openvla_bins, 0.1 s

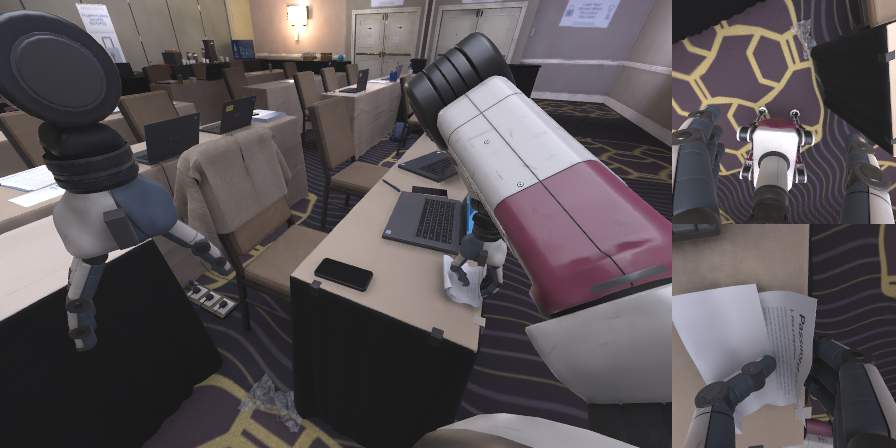R 345 149 685, 7 85 52, 90 18 -41, 19, tips 0 -17 142, 23 19 146, 0 19 146, -23 19 146. L -213 81 332, 0 83 55, 80 -33 50, 126, tips 0 76 145, 23 -74 147, 0 -74 147, -23 -74 147. Camera 521, 0 -83 -55

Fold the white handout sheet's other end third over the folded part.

126 127 128 123 134 119 28 128 129 128 128 126 128 128 128 128 128 127 128 128 128 128 128 128 128 255 128 128 128 128 128 128 128 128 128 128 128 128
